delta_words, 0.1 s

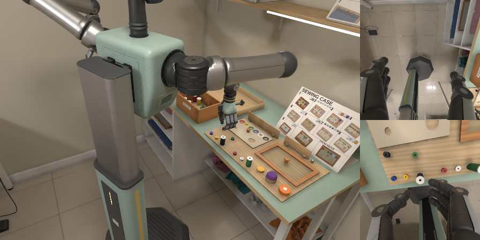R 258 769 1098, 0 100 0, 45 0 -89, 37, tips 0 -28 145, 23 26 147, 0 26 147, -23 26 147. L -442 547 1358, 1 100 0, 92 -1 40, 126, tips 0 76 145, 23 -74 147, 0 -74 147, -23 -74 147. Base. Camera 917, 1 56 83, 100 -2 0

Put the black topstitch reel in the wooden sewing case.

R left 1 down 9 away 1 tipaway 0 close 1t500500500i500500500m500500500r500500500 L down 1 away 2 tipaway 0
